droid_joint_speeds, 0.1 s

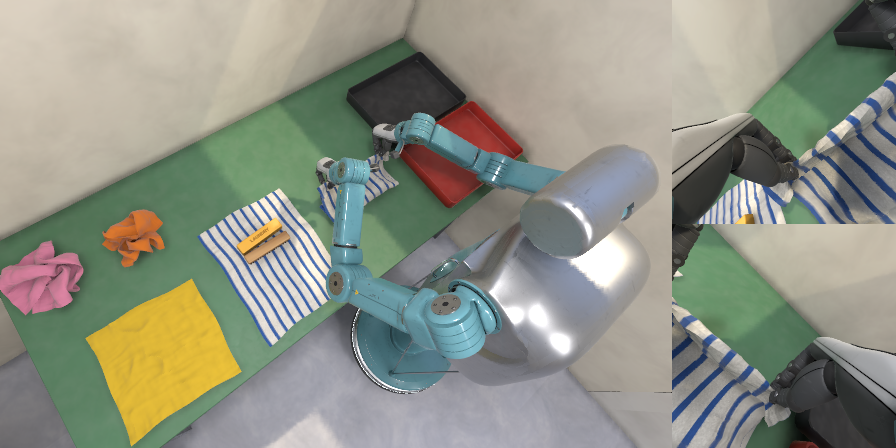R joints 44 12 -39 90 14 -88 38, 555 -102 910, -9 0 -100, 100 1 -9, 0, tips 15 37 125, 22 48 125, 4 47 126. L joints 43 12 -37 91 13 -88 37, 553 110 909, -9 0 -100, -100 -1 9, 0, tips 14 -37 125, 22 -49 125, 4 -50 125. Torso joints 348. Base. Camera 160 551 1939, 24 -33 -91, -61 -79 13

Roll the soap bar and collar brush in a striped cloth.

[0.12, -0.11, -0.02, -0.46, 0.03, 0.21, -0.09, 1.00, 0.000, 0.000, 0.000, 0.000, 0.000, 0.000, 0.000, 0.000, 0.000, 0.21, 0.01, -0.20, -0.43, 0.17, 0.26, 0.06, 1.00, 0.000, 0.000, 0.000, 0.000, 0.000, 0.000, 0.000, 0.000, 0.000, 0.003, 0.000, 0.000, 0.00]
